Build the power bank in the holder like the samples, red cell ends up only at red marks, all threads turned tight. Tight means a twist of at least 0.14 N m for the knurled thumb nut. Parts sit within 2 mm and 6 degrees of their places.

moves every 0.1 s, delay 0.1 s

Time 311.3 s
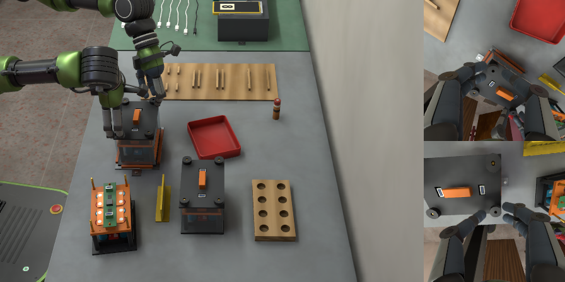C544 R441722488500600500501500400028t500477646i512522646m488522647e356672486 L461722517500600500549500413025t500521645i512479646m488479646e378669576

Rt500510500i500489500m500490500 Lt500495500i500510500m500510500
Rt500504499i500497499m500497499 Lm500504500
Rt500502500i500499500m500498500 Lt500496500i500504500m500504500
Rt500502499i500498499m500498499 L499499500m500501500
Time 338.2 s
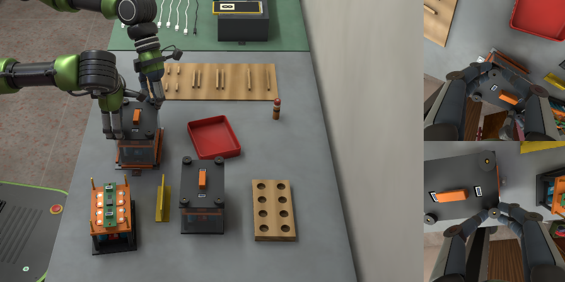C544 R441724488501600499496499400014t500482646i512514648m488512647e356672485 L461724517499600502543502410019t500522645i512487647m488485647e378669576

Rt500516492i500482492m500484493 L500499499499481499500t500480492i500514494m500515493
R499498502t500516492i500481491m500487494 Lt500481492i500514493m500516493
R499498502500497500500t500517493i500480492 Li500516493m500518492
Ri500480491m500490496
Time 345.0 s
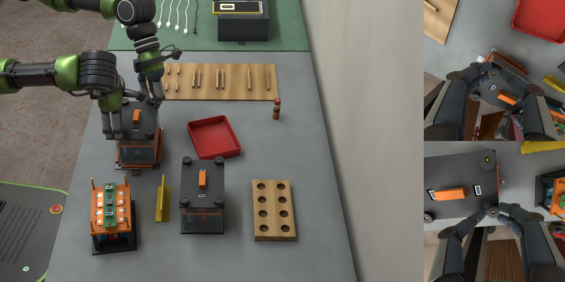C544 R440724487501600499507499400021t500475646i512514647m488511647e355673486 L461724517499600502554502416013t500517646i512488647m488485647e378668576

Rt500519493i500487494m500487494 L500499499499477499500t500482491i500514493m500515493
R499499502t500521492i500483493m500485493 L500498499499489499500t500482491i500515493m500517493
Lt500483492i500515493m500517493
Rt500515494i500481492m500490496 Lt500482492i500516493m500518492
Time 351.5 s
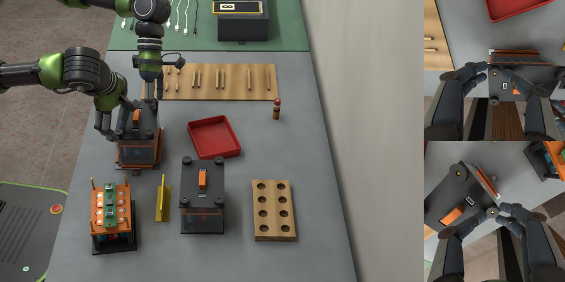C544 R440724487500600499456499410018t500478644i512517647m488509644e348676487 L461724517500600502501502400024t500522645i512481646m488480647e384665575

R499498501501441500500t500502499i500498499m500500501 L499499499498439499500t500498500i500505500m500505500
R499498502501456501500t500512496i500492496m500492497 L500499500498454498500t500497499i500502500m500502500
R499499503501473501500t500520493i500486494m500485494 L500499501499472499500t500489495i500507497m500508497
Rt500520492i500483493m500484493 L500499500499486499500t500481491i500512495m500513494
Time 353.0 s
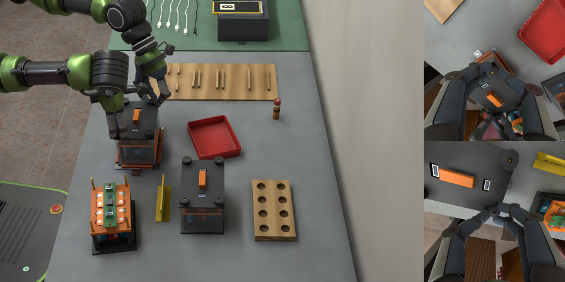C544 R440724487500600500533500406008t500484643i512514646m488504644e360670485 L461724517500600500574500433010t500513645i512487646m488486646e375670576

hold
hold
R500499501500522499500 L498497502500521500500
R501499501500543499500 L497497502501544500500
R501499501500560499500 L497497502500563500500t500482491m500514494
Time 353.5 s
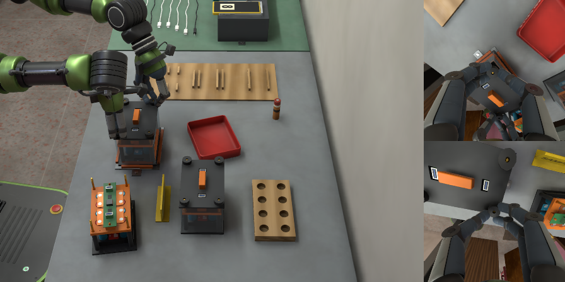C544 R440724487500600500524500403008t500484643i512514646m488504644e360670485 L461724517500600500568500426009t500514645i512487646m488486646e375670576

R501498501500568499500 L497497501500572500500
R501499501500572499500 L498497501499576501500i500512495m500513495
R502499500501574499500t500518492m500494497 L498497501499577501500
R502499499501574499500 L498497502498578501500
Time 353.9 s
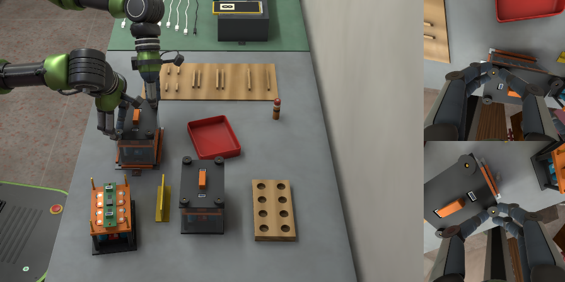C544 R440724488499600499455499411008t500483644i512512646m488503643e349675487 L460724517500600502499502400010t500515645i512488646m488488646e382666576

R502498498501573498500t500515494i500484493m500495498 L498497502498577501500t500484493i500509496m500510496
R502498497500564498500t500506498i500494498m500498499 L498497502498568502500t500494498i500503499m500504499
R501498497500550497500t500499500i500501500m500501500 L498497502499552502500t500501500i500499500m500499500
R501499497500515498500t500499500i500503500m500502500 L498497502500515501500t500502500i500498500m500498500
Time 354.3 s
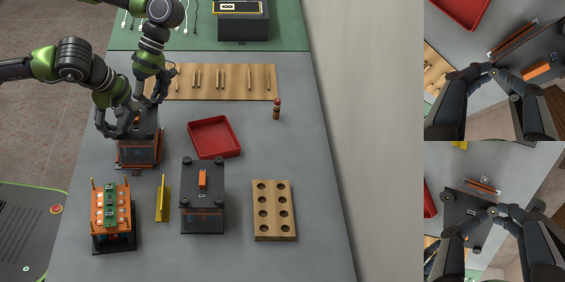C544 R441724488498600500406498465010t500481644i512512646m488504644e340678490 L460724517501600500428501430011t500516645i512488646m488488646e395655570

R500499497499479498500t500498500i500504500m500502500 L499497501500476501500t500502500i500497500m500496500
R499499497499451499500t500498500i500504500m500503500 L499499501500447500500t500503500i500496500m500495500
R499499498500436499500t500498500m500503500 L499499500500432500500t500504499i500494500m500494500
R500499499501430499500 L499499500499426500500
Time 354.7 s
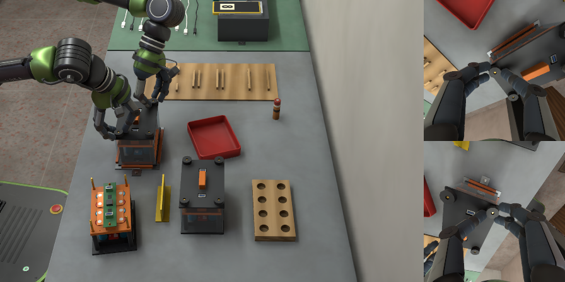C544 R440724488499600499415498447016t500478644i512516646m488506644e340678490 L460724518501600501445501416019t500520646i512485646m488484646e395655571

R501498500501428499500t500497501i500497500m500505502 L499498499499424500500t500500499i500502501m500503501
R500498501501427499500t500498501i500495500m500505502 L499498499498423500500t500501500i500503501m500504501
R499498502502428500500 L499498499498425499500
R498498502502437500500i500498500 L499498499498434498500i500505500m500506500
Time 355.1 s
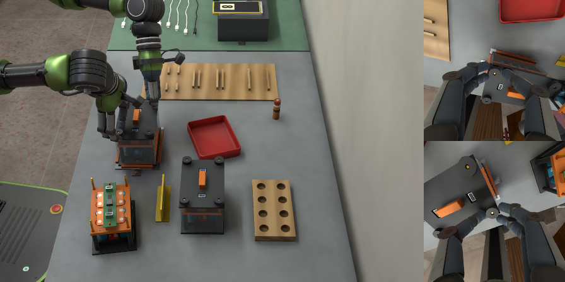C544 R441724487500600498467498406020t500476645i512515646m488510645e350675486 L461724518499600502514502401021t500522645i512483647m488483647e382666576

R498498502502451500500t500507498i500496498m500495499 L499498499498449498500t500499500i500502499m500502499
R499498502501485500500t500516495i500489495m500489496 L499498499499485499500t500492498i500506498m500507497
R500499501500521500500t500522491i500483492m500484493 L498499500499522500500t500484494i500510495m500513494
R500499501500549500500t500517493 L498499500500552500500t500479491i500515493m500517492
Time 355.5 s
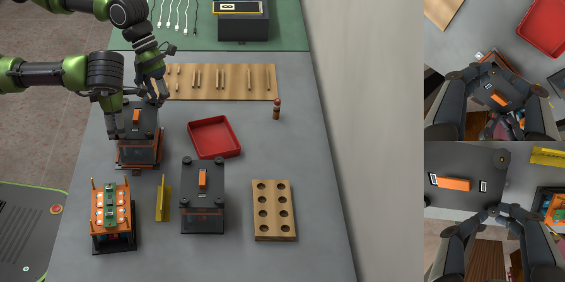C544 R440724487500600500520500402011t500482643i512514646m488507645e358671485 L461724517500600501564501423014t500519644i512488646m488487646e376670576

R500498501500564500500t500512495i500485494m500492497 L498498500499567500500t500485493i500512495m500514494
R501498500500570499500t500510497m500499501 L498498500499574500500
R501498500501573499500t500513496i500484494m500499501 L498498500498577500500t500484493i500512495
R501498499501573499500t500515494i500482493m500497499 L498498500498578501500
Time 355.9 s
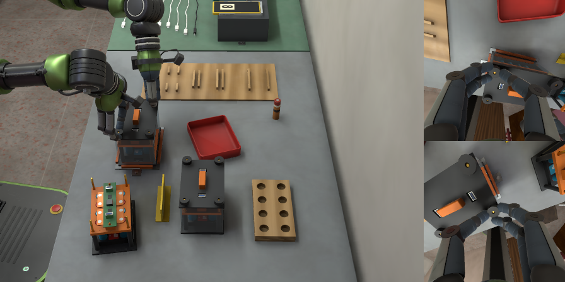C544 R440724488499600499456499410008t500483643i512513646m488501643e349675487 L460724518500600502501502400010t500517643i512490645m488490645e382666576

R499499500500495500500t500517492m500496498 L499499500500495500500
Rm500497498 L499499501
Rm500498499
hold
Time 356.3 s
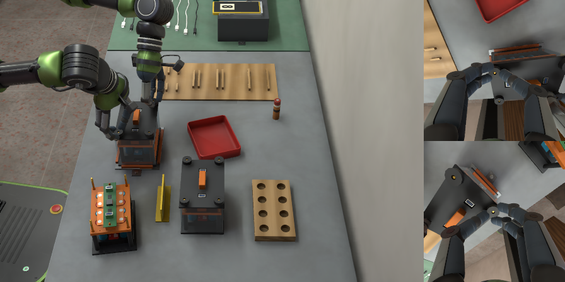C544 R440724488498600499442498419007t500483643i512513646m488500643e345677488 L460724517501600503483503402009t500517643i512491645m488490645e388662574

hold
R502499500500520499500t500516493i500481491 Lt500486494i500509496m500511495
R504498501500544498500 Lt500494498i500504498m500505498
R504498500500562498500 Lt500501500i500499500m500499500
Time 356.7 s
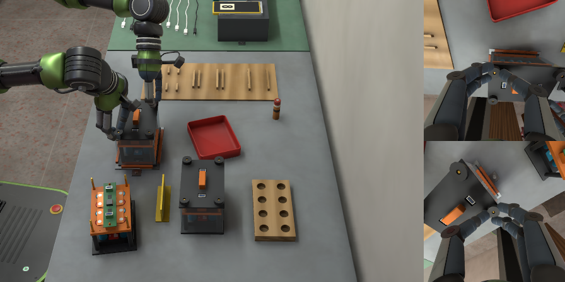C544 R440724488498600499447498415007t500483643i512513646m488501643e346676487 L460724517500600502494502400009t500517643i512491645m488489645e385664575

R504498499500566497500t500512495i500485494m500498499 L499498501t500502500i500498500m500498500
R504497499500556497500t500504499i500495499m500499500 L499492501t500503500i500497500m500497500
R503497498500537497500t500499500i500501500m500501500 L499484500t500499500i500499500m500500499
R502498498500503498500t500498500i500502500m500502500 L499479500t500502500i500497500m500497500
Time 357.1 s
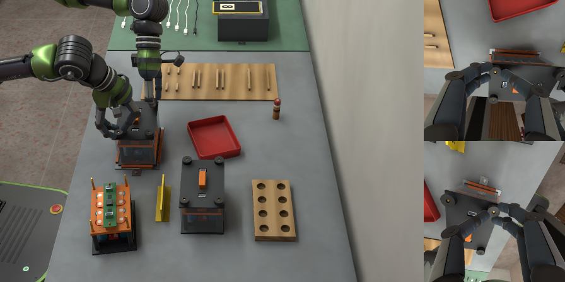C544 R441724489498600500407498464007t500483643i512514647m488501643e340678490 L460723518501600502495502400015t500520644i512489645m488487646e385664575

R501499498500470499500t500496500i500502499m500503500 L499479499t500503501i500492501m500493501
R500499498500446499500i500502499 L499484499t500503501i500491501m500492501
R500499499500433499500t500498500m500503500 Lt500502501i500492501m500493501
R500498499501428498500t500502500m500503500 L499496500t500502501i500495501
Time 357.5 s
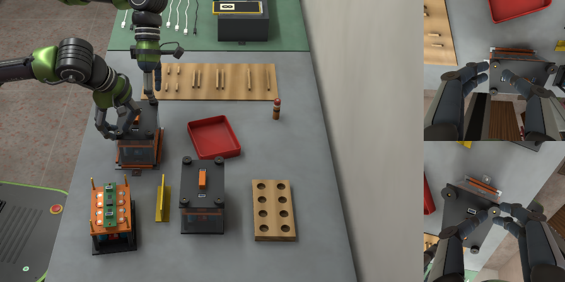C544 R441724489499600499417499445014t500480643i512517646m488503643e341678490 L460717518501600502495502400024t500522644i512481646m488481646e385664575

R501498499501427498500t500499502i500496500m500509504
R501498499501427499500t500507502m500508504 Lt500501501
R501497500501428499500t500507502 Lm500499500
R500498501501437500500t500501500i500498499m500502502
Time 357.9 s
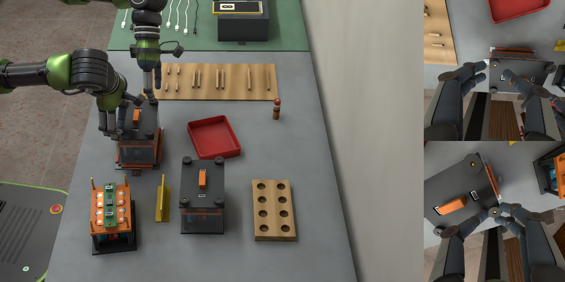C544 R441724488500600499480499402013t500482645i512516647m488507644e350675486 L460716517501600502495502400028t500524645i512478646m488478646e385664575

R500498501501453500500t500506496i500492496m500494498
R501499501501489500500t500513492i500485493m500488494
R501498501501525500500t500515492i500484493m500488494
R501499502501552500500t500516493i500482494m500487495
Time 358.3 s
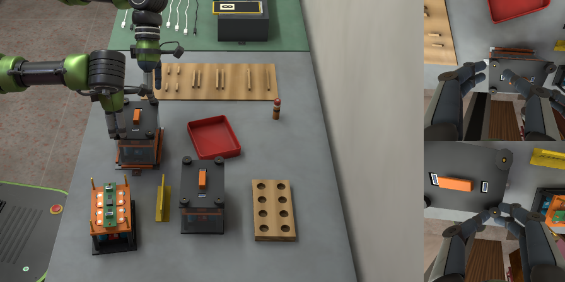C544 R441724488500600500520499402008t500485643i512515646m488505644e359671485 L460717517500600502495502400029t500524646i512478646m488477646e385664575

R501498502501566500500i500483494
R501498501501571499500m500489496
R502498501501573499500
R502499500500573498500t500514494i500486494m500491496
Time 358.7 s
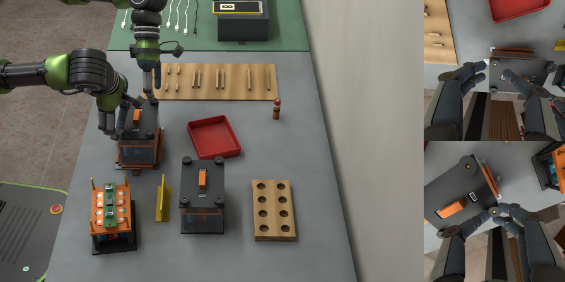C544 R441724488499600499463499407007t500484643i512514646m488504644e350675487 L460716518501600502495502400029t500524646i512478646m488477646e385665575

R502498500500571498500t500509497i500491497m500495498
R502498499500561498500t500503499i500497499m500498499
R502498499500545498500t500499500i500501500m500501500
R501498499500509498500t500498500i500502500m500502500
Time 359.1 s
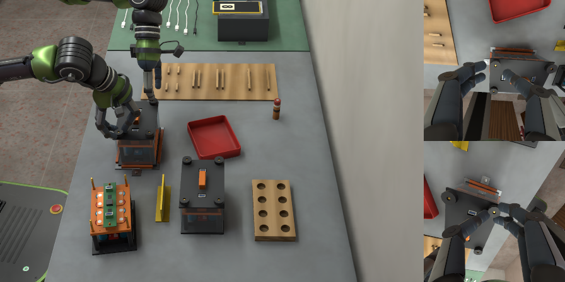C544 R441724488499600500409499459009t500484644i512514646m488504644e340678490 L460716518500600502495502400029t500524646i512478646m488477646e385664575

R500499499500474499500t500497500i500503500m500502500
R499499499499447499500t500497499i500503499m500502499
R499499499500434499500
R499499499500428499500t500501500
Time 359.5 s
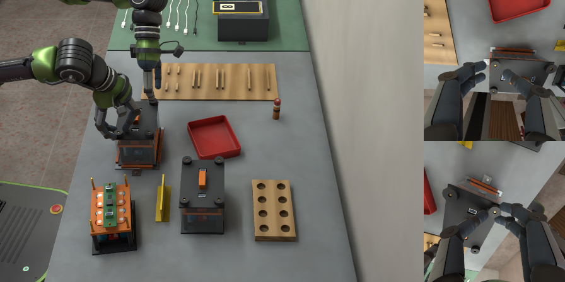C544 R441724488499600499417499445015t500480644i512518646m488507644e341678490 L460716518501600502495502400029t500524646i512478646m488477646e385664575

R500498499501426499500t500500502i500497500m500504502
R500498500501426499500t500507502i500497501
R500498500501427500500t500507502m500503503
R500498501501436500500t500503501i500496501
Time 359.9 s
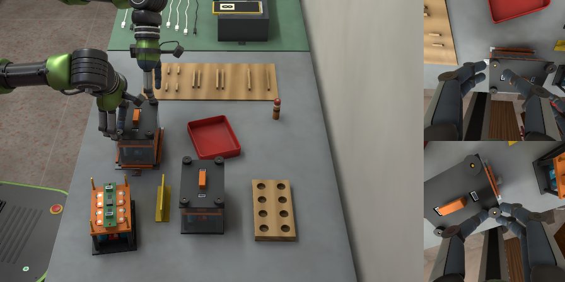C544 R441724488500600499479499402014t500482645i512517646m488509645e350675486 L460716517501600502495502400029t500524646i512478646m488477646e385664575

R500498501501452501500t500498500i500495500
R500499501501489500500t500503499i500499499
R500499501501525500500t500511496i500494497m500495498
R500500501501551500500t500519492i500490495m500489495
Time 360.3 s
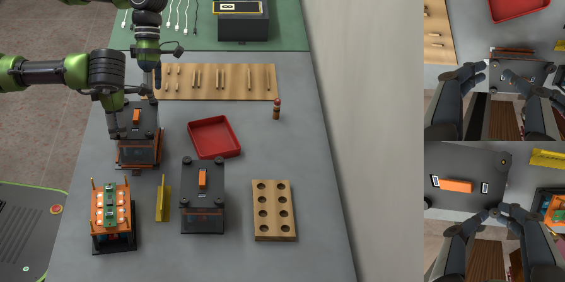C544 R441724488501600499522499403014t500482646i512515647m488510647e359671485 L460716517501600502495502400029t500524646i512478646m488477646e385664575

R500499501501564500500t500520491i500488495m500486494
R500499501501570499500i500489496
R500499500501572499500
R500499500501572498500m500486494
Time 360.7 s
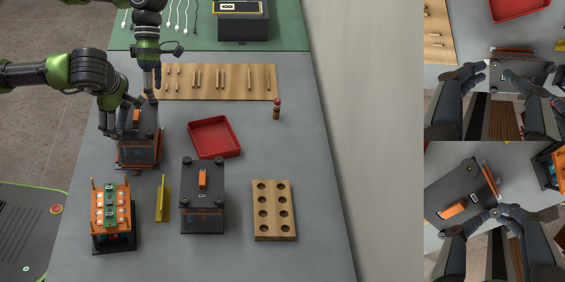C544 R441724488499600499454499411010t500485645i512514646m488510646e350675487 L460716518500600502495502400029t500524646i512478646m488477646e385665575

R500499499501571498500t500514494i500492497m500489495
R500498499501561498500t500505498i500497499m500496499
R500498500500545498500t500499500i500501500m500501500
R500499500500510499500t500498500i500503500m500502500
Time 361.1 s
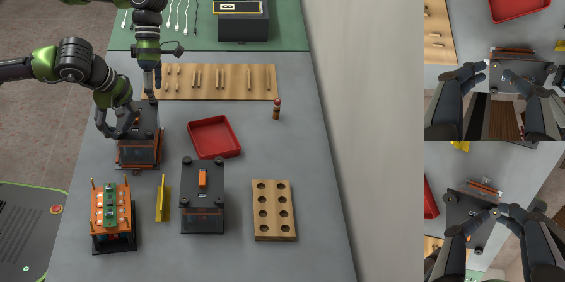C544 R441724488499600500409499459010t500484645i512514646m488510646e340678490 L460716518500600502495502400029t500524646i512478646m488477646e385664575

R499499500500474499500t500497500i500504500m500503500
R499499500500447500500t500496500i500504500m500504500
R499499501500434499500t500495500i500505500m500510500
R499499502500429499500t500495500m500510500
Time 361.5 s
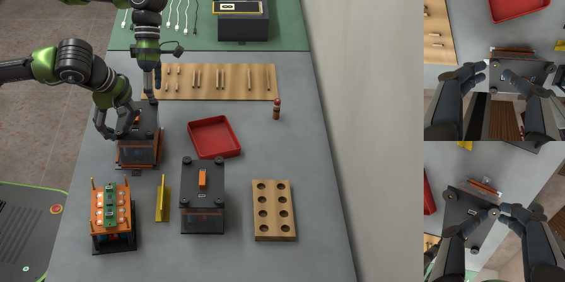C544 R441724488499600499417499444019t500480645i512518646m488514646e341678489 L460716517501600502495502400029t500524646i512478646m488477646e385664575

R499499502501427499500t500504500i500497500m500497500
R499498502501427500500m500496500
R499498502501429500500t500510500i500491500m500496500
R499498502501438500500t500505500i500496500m500495500
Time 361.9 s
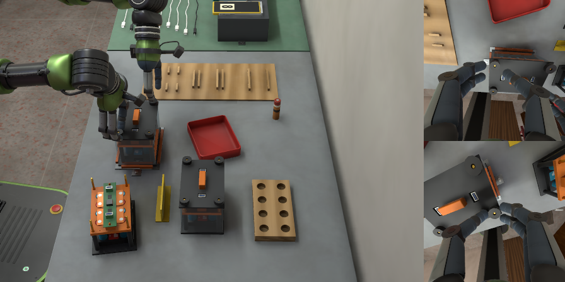C544 R441724488500600499471499404019t500481646i512518646m488517647e351675486 L460716517501600502495502400029t500524646i512478646m488477646e385665575

R498498501501451500500t500499500i500496500
R498498501501468501500t500507497i500495498m500495498
Rt500515493i500489496m500490496
Rt500521490i500485493m500486493
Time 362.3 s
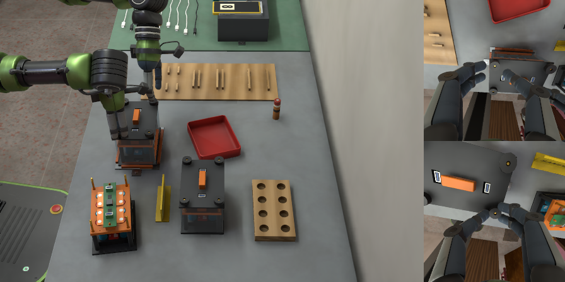C544 R441724488501600500529499404014t500483646i512515647m488513647e360670485 L460717517500600502495502400029t500524646i512478646m488477646e384665575

Ri500484493
Rt500520491i500483493m500485494
Rm500485494
hold
hold
hold
L499500500
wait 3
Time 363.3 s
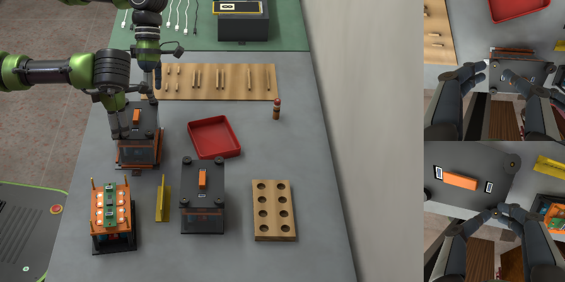C544 R441724488500600500535500406010t500486644i512514646m488512646e361670485 L460717517500600502495502400029t500524646i512478646m488477646e385665575

R500497500500522500500
R500497500500544500500
R500498500500562499500
R500498500500569499500
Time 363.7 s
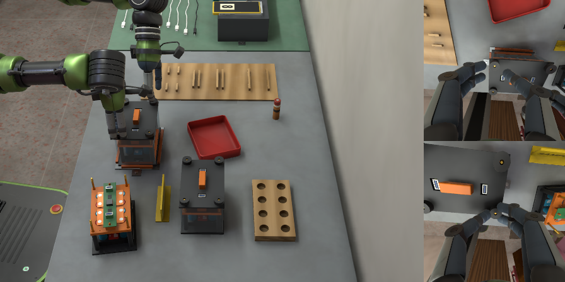C544 R441724488500600499510499400009t500486645i512513646m488512646e359671485 L461717517500600502495502400029t500524646i512478646m488477646e385665575

R500498500501572499500t500519491i500485493m500486494
R500498500501572499500
R500497499501573499500
R499497499501571498500t500514494i500489496m500490496
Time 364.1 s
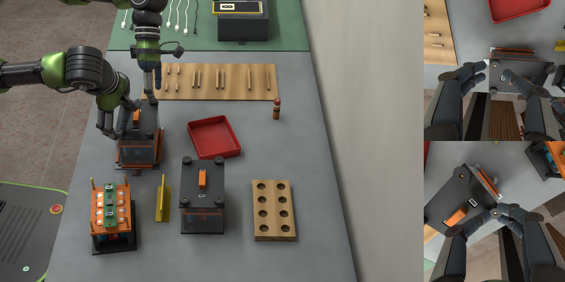C544 R442724488499600499445499416009t500486645i512513646m488512646e347676487 L460717517500600502495502400029t500524646i512478646m488477646e385664575

R499497499500562498500t500505498i500496499m500497499
R499497500500546498500t500499500i500501500m500501500
R499497500500510498500t500498500i500502500m500502500
R499498501500474499500t500497500i500503500m500503500
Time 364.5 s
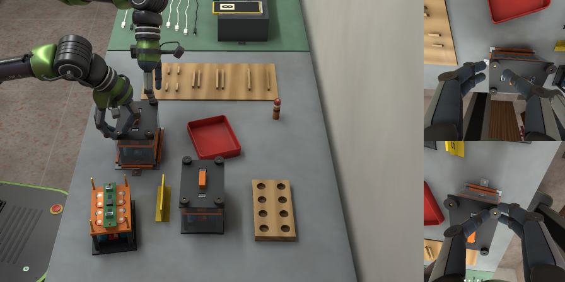C544 R442724488499600500404500473013t500484645i512514646m488513646e339678490 L460717517500600502495502400029t500524646i512478646m488477646e385664575

R499499501499447499500t500497500i500504500m500504500
R499499501500434500500t500496500i500505500m500506500
R499499501500429499500t500496500m500505500
R500498501501428499500t500499500i500496500m500496500
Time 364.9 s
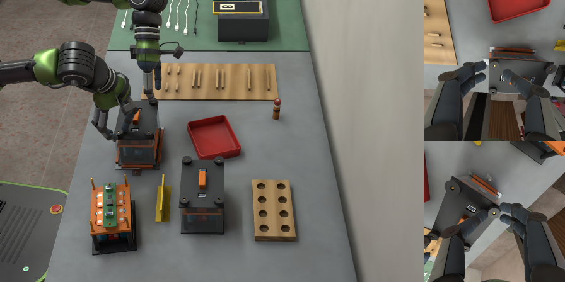C544 R441724488499600499429499429022t500480645i512518646m488518646e342678489 L460717517501600502495502400029t500524646i512478646m488477646e385664575

R499498501501427499500i500496500m500496500
R499498502501429500500t500500501
R499498502501438500500t500499500i500495500m500496500
R499498502501455500500t500502500i500499500m500499500
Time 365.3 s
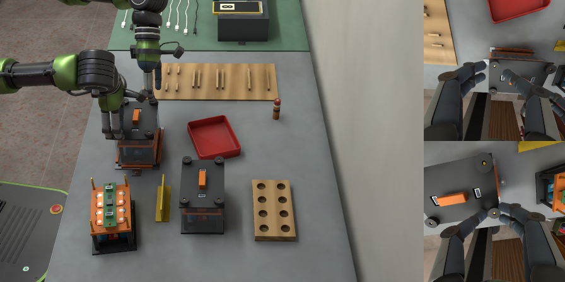C544 R441724488501600499500499400020t500478646i512515646m488515646e354673486 L460717517501600502495502400029t500524646i512478646m488477646e385664575

R499499502501490500500t500510497i500493498m500494498
R499499501501526500500t500518493i500488495m500489495
R499499501500553501500t500521490i500484493m500485493
R499498501500566500500t500515493i500488494m500487494
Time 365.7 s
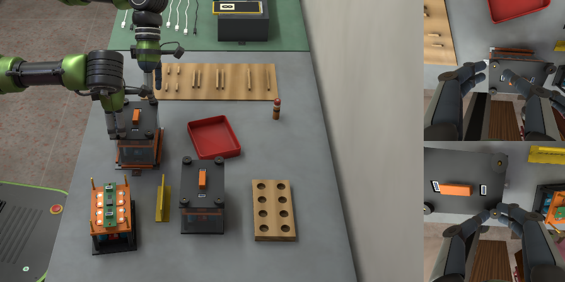C544 R441724488501600500515500401012t500484644i512512646m488513646e358671485 L461717517500600502495502400029t500524646i512478646m488477646e385665575

R500498501501571500500t500515494i500487495m500486495
R500498500501573499500t500517493i500485494m500484494
R500498500501573499500
R500498500501571498500t500513494i500489495m500488495
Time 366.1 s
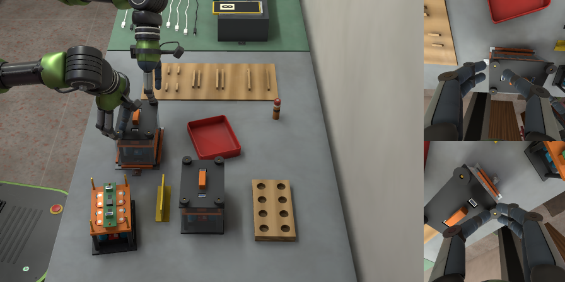C544 R441724488499600499446499416010t500485644i512512646m488512646e347676487 L460717517500600502495502400029t500524646i512478646m488477646e385665575

R500498500500562498500t500505498i500497498m500496498
R500498501500546498500t500499500i500501500m500501500
R500498501500510498500t500498500i500503500m500503500
R499498501500474499500t500497500i500504500m500503500
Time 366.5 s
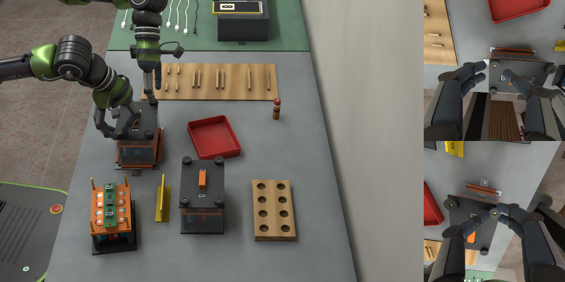C544 R441724488499600500405499470012t500484644i512512646m488513646e339678490 L460717517500600502495502400029t500524646i512478646m488477646e385664575

R499499501500447499500m500503500
R499499501500434499500m500502500
R500499502500429499500
R500498502501428499500t500497502i500498501m500497501
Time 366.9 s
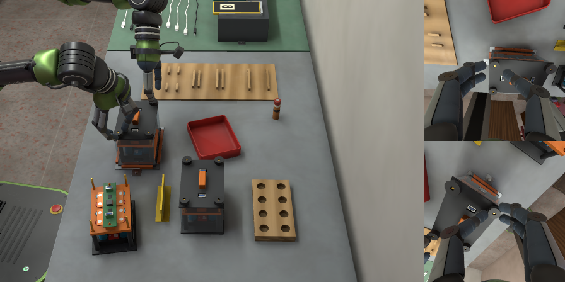C544 R441724488499600499430499429019t500480644i512516646m488516646e343678489 L460717517501600502495502400029t500524646i512478646m488477646e385664575

R499498501501428499500i500497501
R499498501501429500500t500497501m500496500
R499498501501438500500t500501500i500501500m500499500
R499497502501454500500t500507498i500496498m500496498
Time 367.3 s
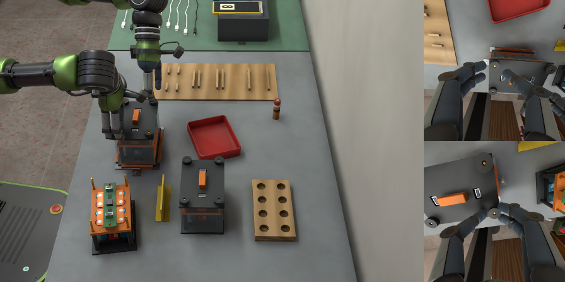C544 R441724488500600499490499400019t500478646i512514647m488514647e354673486 L460717517501600502495502400029t500524646i512478646m488477646e385664575

R499498502501490500500t500514495i500490496m500490496
R499498502500526500500t500520491i500484493m500484493
R499499501500553500500t500518492i500485494m500484493
R500498501500566500500t500515494i500487495
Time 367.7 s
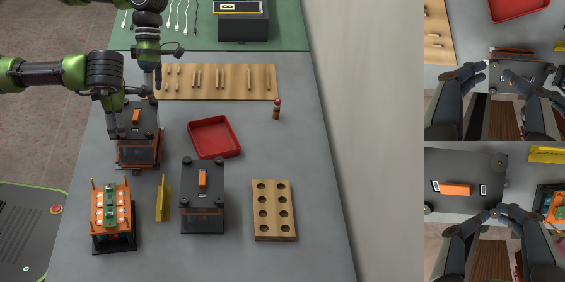C544 R441724488501600500516500401011t500484643i512512645m488512646e358671485 L461717517500600502495502400029t500524646i512478646m488477646e385665575

R500499500501571500500t500510497i500490497m500488495
R500499500501573499500t500512496i500489496m500486495
R500499500501573499500t500515494i500487495m500485493
R500499501501571498500t500513495i500490496m500488495
